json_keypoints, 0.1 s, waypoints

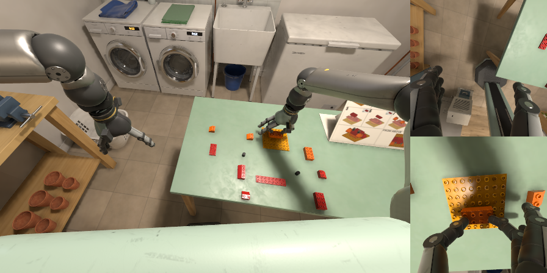R 586 -385 868, 0 0 -100, 18 98 0, 36, tips 0 -28 145, 23 84 142, 0 26 146, -23 84 142. L 421 242 1060, 0 0 -100, 0 -100 0, 126, tips 0 76 145, 23 -74 147, 0 -74 147, -23 -74 147. Base. Camera 126 -3 1528, 56 -2 -83, -4 -100 0
{"right": {"points": [585.8, -384.7, 987.9, 581.4, -411.9, 867.9, 591.4, -357.2, 868.0], "thumb": [0.0, -27.5, 144.7], "index": [23.0, 83.7, 142.3], "middle": [0.0, 25.8, 146.4], "ring": [-23.0, 84.0, 142.3]}, "left": {"points": [421.0, 242.2, 1180.0, 420.8, 169.2, 1060.0, 420.8, 315.3, 1060.0], "thumb": [0.0, 75.7, 144.9], "index": [23.0, -74.0, 146.5], "middle": [0.0, -74.0, 146.5], "ring": [-23.0, -74.0, 146.5]}, "base": [0.0, 0.0, 0.000]}

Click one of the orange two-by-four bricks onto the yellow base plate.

{"right": {"points": [585.3, -384.8, 980.1, 582.4, -404.8, 860.1, 590.0, -364.4, 860.2], "thumb": [0.0, -22.6, 143.6], "index": [23.0, 84.1, 142.1], "middle": [0.0, 17.6, 144.3], "ring": [-23.0, 83.6, 142.5]}, "left": {"points": [421.8, 242.6, 1179.4, 421.7, 169.6, 1059.4, 421.7, 315.7, 1059.4]}}
